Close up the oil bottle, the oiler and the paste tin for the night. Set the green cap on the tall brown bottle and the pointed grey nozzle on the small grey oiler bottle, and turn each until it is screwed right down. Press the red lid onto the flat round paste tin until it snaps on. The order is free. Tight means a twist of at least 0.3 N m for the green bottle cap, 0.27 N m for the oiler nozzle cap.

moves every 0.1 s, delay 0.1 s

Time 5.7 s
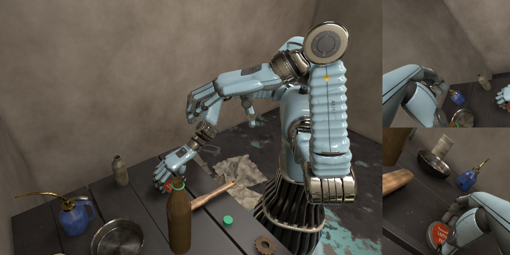C534 R486675411499600500418499443080t516541627i525638627m506638627r489639622l472642606e538616506 L518570363500600500597500476108t516477626i525345627m507345627r489344622l472344603e573593336

R530500523500493499500e505500534
R530499523501493499500e506498532
R530500523501493499500
R529500524500493499500
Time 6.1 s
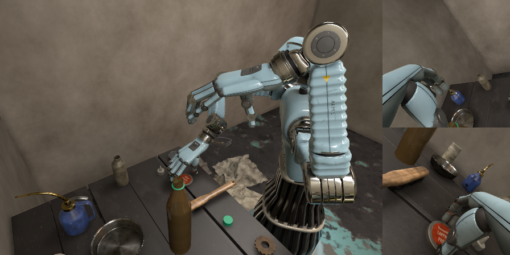C534 R499674421499600500424499435080t516541627i525638627m506639627r489639622l472642606e541616520 L518570363500600500597500476108t516477626i525345627m507345627r489344622l472344603e573593336

R527500524500493499500
R521502519498495501500
R515504514496497504500
R510506510494498506500
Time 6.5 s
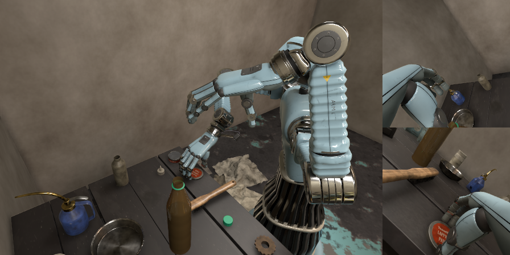C534 R508675429496600496429494430080t516541627i525639627m506639627r489639622l472642606e546619532 L518570363500600500597500476108t516477626i525345627m507345627r489344622l472344603e573593336

R507506507493499507500
R505505505494500506500
R503504504496500504500t500506500r500494500l500495500
R502503502498500502500t500502500i500498500m500499500l500494500
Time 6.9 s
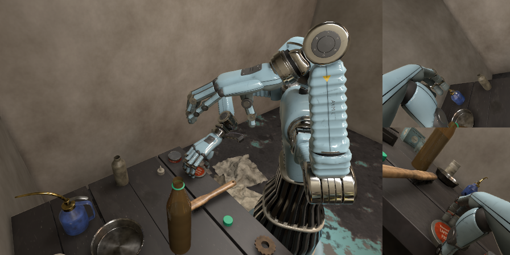C534 R510677431487598487431482430080t516542627i525639627m506639627r489638622l472641607e550629539 L518570363500600500597500476108t516477626i525345627m507345627r489344622l472344603e573593336

Rt500508501i500493501m500496500
Rt500513501i499487502m500493501
Rt500519501i499484502m500491501
Rt500516500
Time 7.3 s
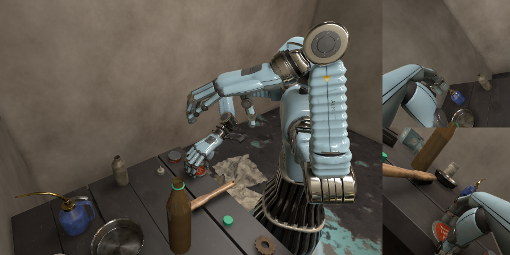C534 R510677431486598487431481430065t516553629i525633628m506635627r489633622l472636607e550630539 L518570363500600500597500476108t516477626i525345627m507345627r489344622l472344603e573593336

Rt501517499i499483500m500489500r500495500l500495500
Rt501522496i499473497m500479498r500493500l500493500
Ri499476498m500481499r500485500l500485500
Rt501517498i499480499m500483499
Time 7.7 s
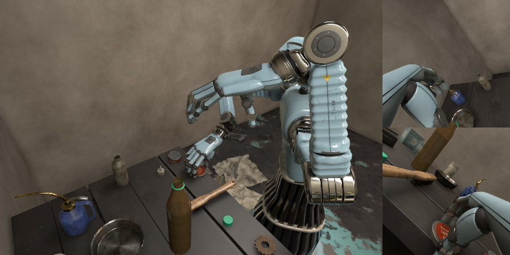C534 R510677431486598487431481430062t516554628i526632628m506633627r489626622l473628607e550630539 L518570363500600500597500476108t516477626i525345627m507345627r489344622l472344603e573593336

Rt501519498i498480499r500498500
R500502501t501518499i498481499m501485499r500499500
R500499501t501517499i498482499
R500495501t501516499r500499500
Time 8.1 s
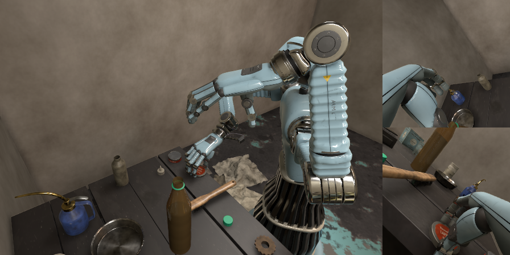C534 R510676431486598486431480431061t516554628i526631628m506633628r489624623l473620607e550629539 L518570363500600500597500476108t516477626i525345627m507345627r489344622l472344603e573593336

R498490503t501514499i498484499m500486499r500498500
R495486505500500500500t500510499i499488500m500489499r500499500
R489484509499500501500t500510499r500499500
R483484515498500501500t500508500i499491500m500490499r500499500
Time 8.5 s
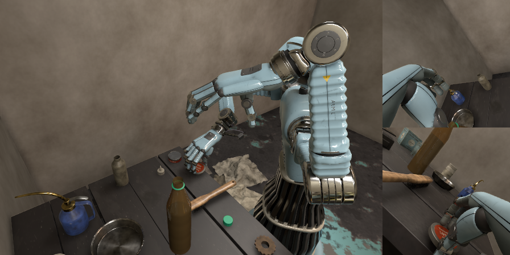C534 R508671433486598486431480431058t516555628i526628627m507631628r489623623l473620607e551624541 L518570363500600500597500476108t516477626i525345627m507345627r489344622l472344603e573593336

R477488521498500502500t500507500i499492500m500491499
R471492526497500503500t500506500i499493500
R469495528497500503500t500505500m500492499
R470495528497501503500i499494500
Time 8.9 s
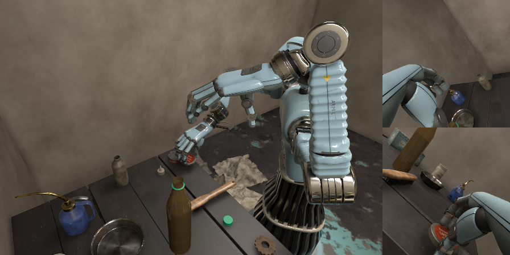C534 R498668442483597483432476431058t516554628i526627628m507630628r489622623l473620607e554621546 L518570363500600500597500476108t516477626i525345627m507345627r489344622l472344603e573593336

R473495524498501503500
R477496521498500502500t500505500
R484497515
R490498510499501501500
